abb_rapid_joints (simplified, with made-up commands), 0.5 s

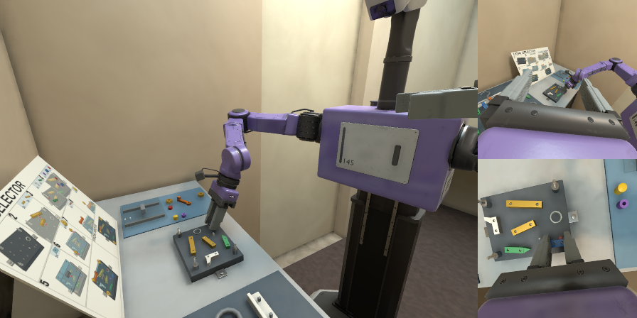R joints 99 69 70 123 -94 -82 -86, 505 -280 35, 41 -8 -91, -19 -98 0, 27. L joints 149 84 56 126 -11 -37 141, 446 145 402, 39 -92 -9, -92 -39 -3, 94. Torso joints 713. Base. Camera 822 230 429, -61 -73 -31, -76 65 -2
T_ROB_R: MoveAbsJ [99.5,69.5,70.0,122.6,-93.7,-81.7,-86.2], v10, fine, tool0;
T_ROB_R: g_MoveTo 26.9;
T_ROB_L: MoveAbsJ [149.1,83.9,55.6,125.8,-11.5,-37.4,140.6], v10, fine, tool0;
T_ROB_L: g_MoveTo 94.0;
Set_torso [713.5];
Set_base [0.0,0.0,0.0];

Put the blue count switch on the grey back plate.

T_ROB_R: MoveAbsJ [99.3,69.4,69.9,122.5,-94.1,-81.3,-86.2], v10, fine, tool0;
T_ROB_R: g_MoveTo 41.9;
